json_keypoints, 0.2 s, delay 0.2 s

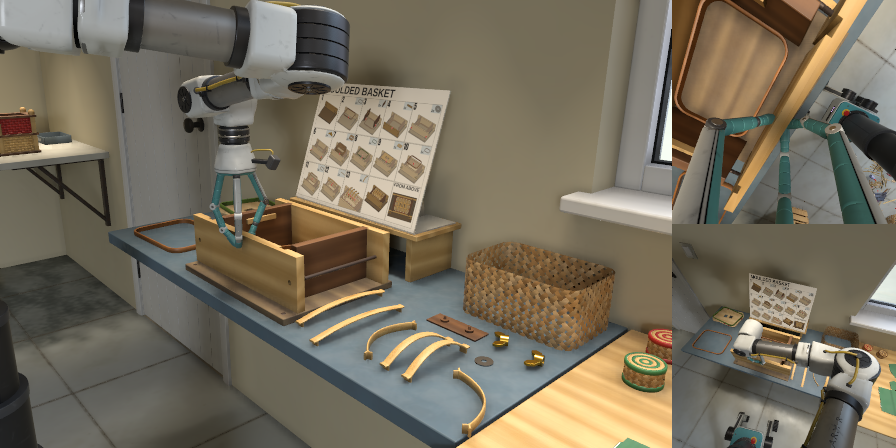R 495 -33 108, 1 1 -100, -99 11 -1, 8, tips 0 -21 199, 3 4 199, -4 4 198. Base. Camera -201 -950 483, 70 65 -28, 68 -73 0
{"arm": {"points": [493.8, -34.1, 227.9, 508.9, -34.1, 108.0, 480.6, -31.0, 107.8], "thumb": [0.0, -21.3, 198.6], "index": [3.4, 3.6, 198.8], "middle": [-4.2, 3.9, 197.6]}, "base": [0.0, 0.0, 0.000]}

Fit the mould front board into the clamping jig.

{"arm": {"points": [513.9, -36.1, 230.0, 535.2, -36.6, 110.3, 497.2, -32.4, 109.7], "thumb": [0.0, 0.8, 191.0], "index": [-19.6, -15.5, 184.7], "middle": [17.6, -10.2, 185.1]}, "base": [0.0, -0.2, 0.000]}
